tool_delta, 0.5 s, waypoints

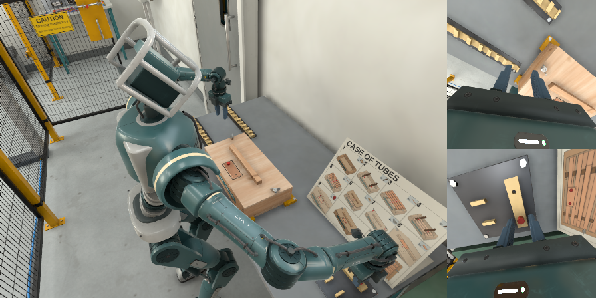R 360 902 373, 0 100 0, 90 0 43, 30. L -69 749 1114, 0 100 2, 71 1 -70, 42. Base. Camera 941, -5 66 75, 100 8 0

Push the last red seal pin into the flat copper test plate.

R500499507500500500477 L500500500
